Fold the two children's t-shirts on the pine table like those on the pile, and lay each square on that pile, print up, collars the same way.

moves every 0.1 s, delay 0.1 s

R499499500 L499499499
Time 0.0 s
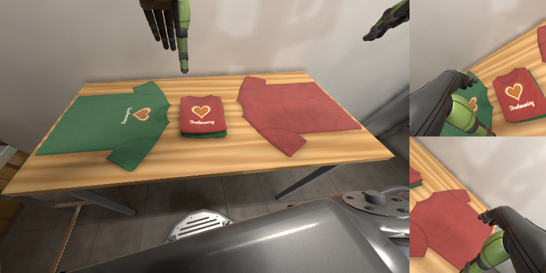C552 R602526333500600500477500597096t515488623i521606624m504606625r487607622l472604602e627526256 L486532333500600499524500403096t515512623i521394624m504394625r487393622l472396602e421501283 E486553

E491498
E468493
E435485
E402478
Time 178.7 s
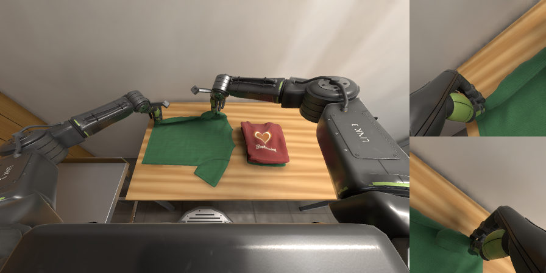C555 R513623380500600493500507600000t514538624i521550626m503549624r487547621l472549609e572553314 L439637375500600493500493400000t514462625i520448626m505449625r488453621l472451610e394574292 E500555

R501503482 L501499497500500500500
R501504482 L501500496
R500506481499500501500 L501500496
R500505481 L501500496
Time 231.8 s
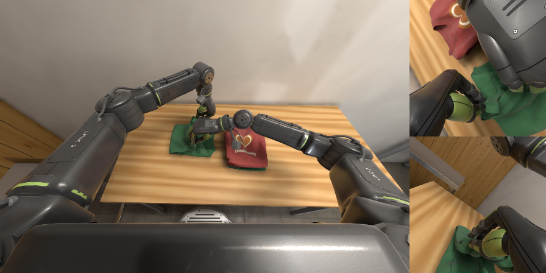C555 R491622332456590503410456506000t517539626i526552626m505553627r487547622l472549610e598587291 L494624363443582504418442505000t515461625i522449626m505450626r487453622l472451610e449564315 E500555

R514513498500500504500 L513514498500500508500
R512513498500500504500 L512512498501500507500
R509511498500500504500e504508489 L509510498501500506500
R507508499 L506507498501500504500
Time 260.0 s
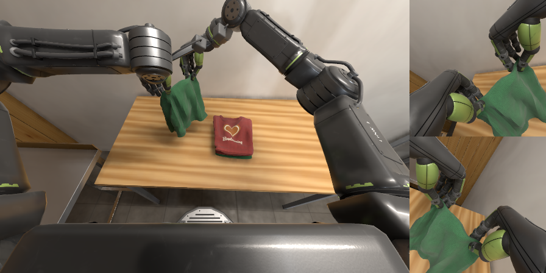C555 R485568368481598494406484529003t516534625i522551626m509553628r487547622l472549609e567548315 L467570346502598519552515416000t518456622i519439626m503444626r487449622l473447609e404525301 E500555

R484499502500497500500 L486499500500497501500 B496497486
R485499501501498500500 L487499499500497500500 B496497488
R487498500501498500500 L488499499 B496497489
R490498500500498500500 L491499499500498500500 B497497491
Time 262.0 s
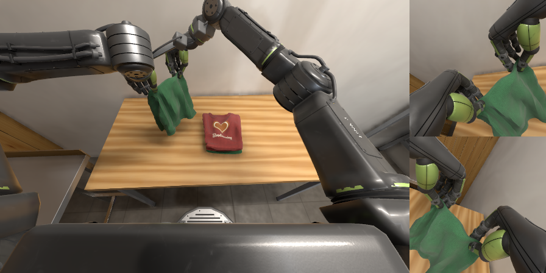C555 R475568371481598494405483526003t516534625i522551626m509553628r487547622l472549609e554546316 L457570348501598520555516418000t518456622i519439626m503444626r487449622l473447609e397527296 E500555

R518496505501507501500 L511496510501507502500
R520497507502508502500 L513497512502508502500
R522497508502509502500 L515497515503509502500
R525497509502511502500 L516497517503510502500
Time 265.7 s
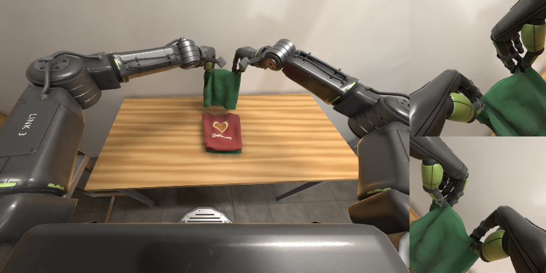C555 R535580398483591539464458583003t513535624i522551626m510554629r487548622l472549609e600557301 L506582399516591538467542415000t519455622i519439626m504446626r487450622l473448609e427542314 E500555

hold
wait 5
R499501499 L498502498
R498505499 L498505498
R497508498 L497508498500499500500
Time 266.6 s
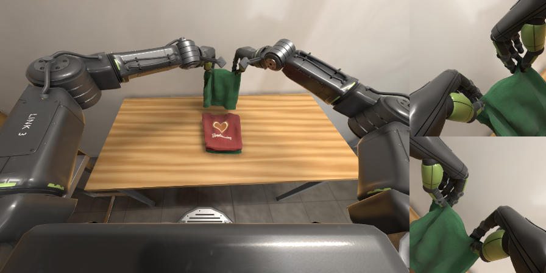C555 R535581398483591539464458583003t513535624i522551626m510554629r487548622l472549609e600558301 L506583399516591538467542415000t519455622i519439626m504446626r487450622l473448609e427543314 E500555

R497510498500499500500 L497509497
R498509496 L497510495500499500500
R499508494500499499500 L498509493500499500500
R499506488 L499506488501499500500
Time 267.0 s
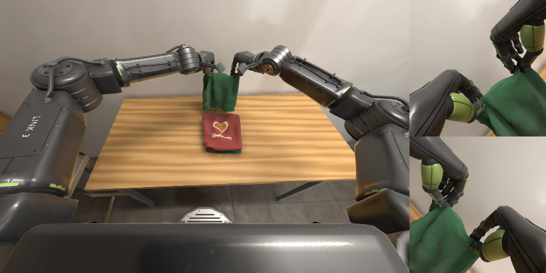C555 R534586397483591538463458583003t513535624i522551626m510554629r487548622l472549609e600560300 L505587398515591538468541415000t519455622i519439626m504446626r487450622l473448609e426545314 E500555

R499505481501499500500 L499504482
R500503476 L499504477501500500500
R501503475501500500500 L499504475501500500500
R500504477502500500500 L499505477502500500500e492503498
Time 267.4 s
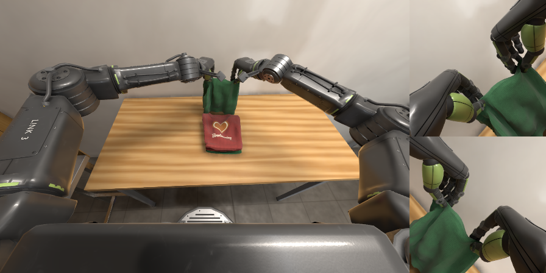C555 R534588391483590539463457582003t513535624i522551626m510554629r487548622l472549609e604562297 L505590391515591540468543415000t519455622i519439626m504446626r487450622l473448609e423547313 E500555

R500506478 L500506479
R500507479501500500500 L499507480501500500500
R500507479 L500507479
R500507479501500500500e509503490 L500507479501500500500
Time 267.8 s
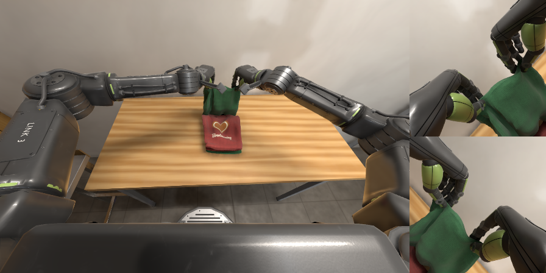C555 R534591381483589541463455581003t513535624i522551626m510554629r487548622l472549609e610566291 L505593381515590542468545416000t519455622i519439626m504446626r487450622l473448609e418550312 E500555

R501507479 L500507480
R500508480501500500500 L499509480501500500500
R500508481501500500500 L499509481502500500500
R500509481502500500500 L499510482502500500500e499506499
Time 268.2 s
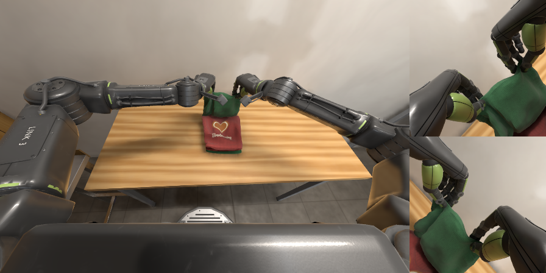C555 R534595373483589543463454581003t513535624i522551626m510554629r487548622l472549609e613568286 L506596373515589543468546417000t519455622i519439626m504446626r487450622l473448609e416554311 E500555

R500510481 L500511482502500500500e499506499
R500511481502500500500 L500510482502500500500e497510498
R501511481502500500500 L499512482502500500500e499513498
R500512481502499500500 L499512482
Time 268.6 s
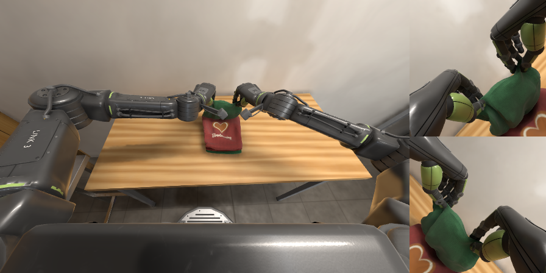C555 R535599366483588545463452580003t513535624i522551626m510554629r487548622l472549609e616571282 L506601367515588546468548418000t519455622i519439626m504446626r487450622l473448609e416557311 E500555

R500512482502500500500 L500513482502500500500
R500512483 L500512483
R500512483501500499500 L500513483501500500500
R500513483 L499513484501500500500
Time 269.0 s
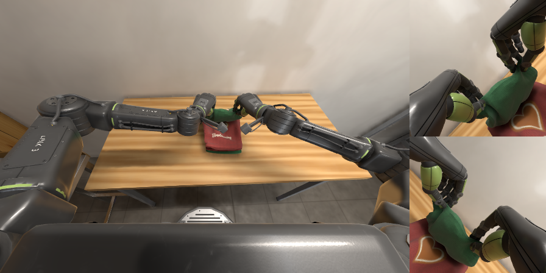C555 R535605358483586548463450578003t513535624i522551626m510554629r487548622l472549609e618575276 L506607359516586548468551420000t519455622i519439626m504446626r487450622l473448609e415564309 E500555

R500513483501500500500 L499514484502500500500
R500513483502500500500 L500513484e502511498
R500513483 L500513483501500500500e503508499
R501513483501500500500 L500513483501500500500
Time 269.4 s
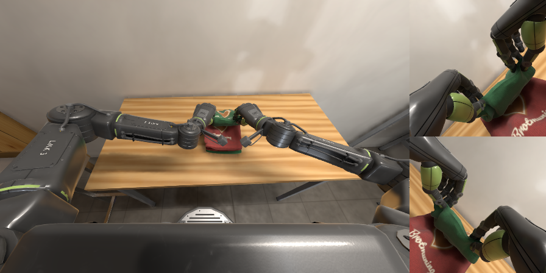C555 R535612352483585550463448577003t513535624i522551626m510554629r487548622l472549609e619579271 L507613352516585550468552421000t519455622i519439626m504446626r487450622l473448609e416568309 E500555

R501512483501500500500 L499513483501500500500
R500511482502500500500 L499512483502500500500
R500510481 L499510483
R500509482501500500500 L500509483501499500500
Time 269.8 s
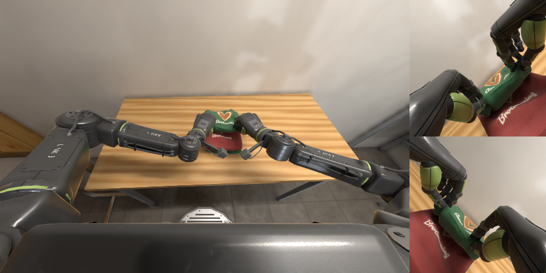C555 R536617346483584551463447576003t513535624i522551626m510554629r487548622l472549609e620581266 L507618346516584551468554422000t519455622i519439626m504446626r487450622l473448609e416573307 E500555

R500507484502500500500 L500508485502499500500
R500506487 L499507487e503506499
R500504489e503499495 L499504489501500500500
R500503491e502498497 L499502491
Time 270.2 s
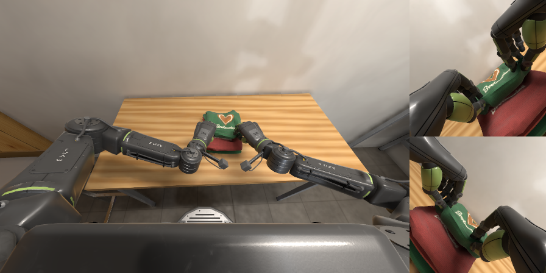C555 R536621339483583553463445575003t513535624i522551626m510554629r487548622l472549609e621583261 L507622340515583553469555423000t519455622i519439626m504446626r487450622l473448609e418577307 E500555

R500501493501500500500e502499497 L499502493
L499501496501500500500
hold
R499499499
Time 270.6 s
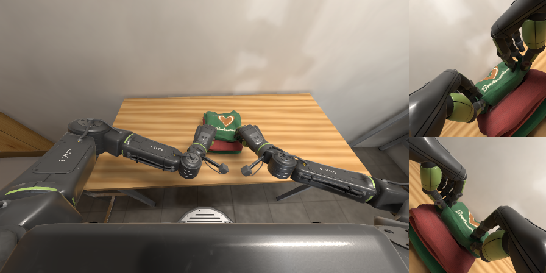C555 R536621337483583554463444574003t513535624i522551626m510554629r487548622l472549609e622583260 L507623337515583554469556423000t519455622i519439626m504446626r487450622l473448609e418579306 E500555

hold
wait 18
R499499497500499500500 L498500498
R498500496 L497500496
R498501495 L497501495500499500500
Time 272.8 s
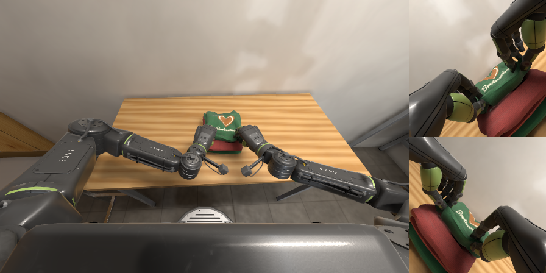C555 R536621337483583553463444574003t513535624i522551626m510554629r487548622l472549609e622583260 L507623337515583554469556423000t519455622i519439626m504446626r487450622l473448609e418579306 E500555

R498501495500499499500 L497502494
R498502494 L497502493500499500500
R497502494500499500500 L497502494
R497501495 L497501495500499500500
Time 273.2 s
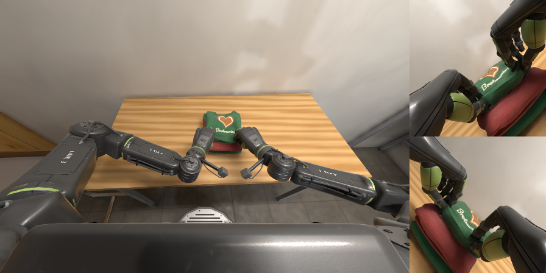C555 R535623334482583553462444574003t513535624i522551626m510554629r487548622l472549609e622584259 L506625335515583554470556423000t519455622i519439626m504445626r487450622l473448609e418580305 E500555

R498500497500499500500 L497500495
L498500497500499500500
hold
R500499498
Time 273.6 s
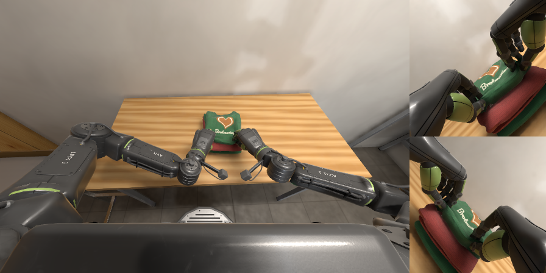C555 R535623334482583553461444573003t513535624i522551626m510554629r487548622l472549609e622584259 L506625334514583554470556423000t519455622i519439626m504445626r487450622l473448609e418581305 E500555

hold
hold
hold
R499499499
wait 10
Rt505530487i497483492m495487493r500500499l500501500 Lt499481491i501519493m501507496r500499500l499499501
Rt504517494i499494497m495494495r500507500l499506501 Lt498493497i501510496m501500498r500493501l499493501
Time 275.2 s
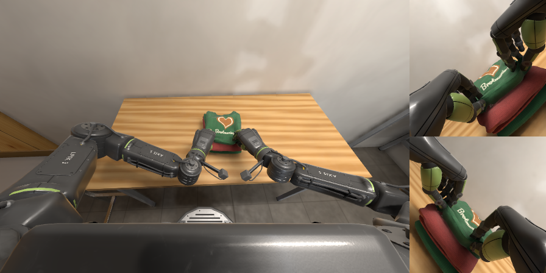C555 R535623334482583553461444573003t513535624i522551626m510554629r487548622l472549609e622584259 L506625334514583554470556423000t519455622i519439626m504445626r487450622l473448609e418581305 E500555

Rt502498499i499510501m496508497r500515500l499515501 Lt496511501i501498498m500490499r500485500l500490500
Rt502489500i498513499m499512498r500516500l501520500 Lt495520503i500492499m500487500l499484500
Rt501487501i498516500m500512499r501510500l501516499 Lt496521502i501490500m500488500r501493499l500488500
Ri499511499m500509499r500509500l501508499 Lt498513501i500493500m500494500r500493500l501492500
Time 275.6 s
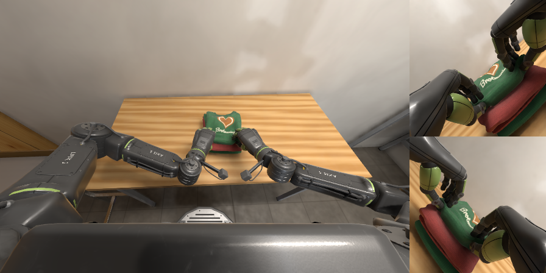C555 R535623334482583553461445574018t515530624i522561626m504563626r487563622l472566610e622584259 L505625334514583554471556422019t516468624i521435625m504434625r487436622l472434610e418581305 E500555

Rt500497500i499505499m500504499 Lt500504500i500499500l501496500
hold
Lt500499500
hold
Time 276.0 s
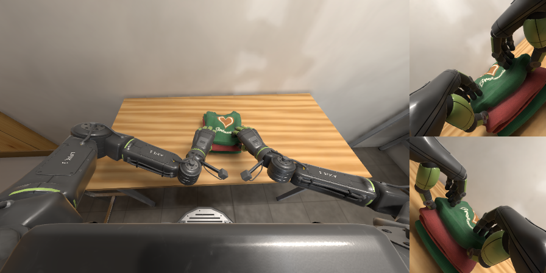C555 R535623334482583553461445573030t515525624i520569625m504569625r487570622l472571609e622584259 L506625334514583554470556423029t515476624i521431625m504431625r487431622l472428610e418581305 E500555

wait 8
R500498498 L498498498
R503497495 L496498495
R506496491499500500500 L494497491499500500500
R507495488 L494496487498500500500
R507493487498500500500 L494493486498500500500e496497500
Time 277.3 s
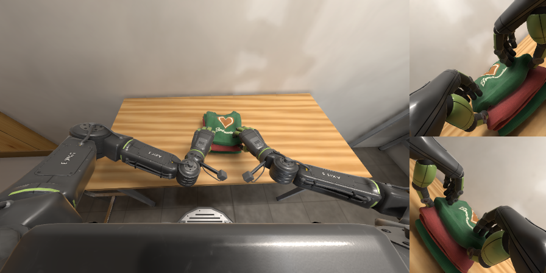C555 R537622331482583552461445574030t515525624i520569625m504569625r487570622l472571609e624581256 L504624331514583554470555422029t515476624i521431625m504431625r487431622l472428610e417582304 E500555

R506491488496500500500 L494492487497500500500e495494501
R506488490495500500500 L494490490495500500500
R506486492494499500500 L493487492494500500500
R506485494494499499500 L493485493494500500500
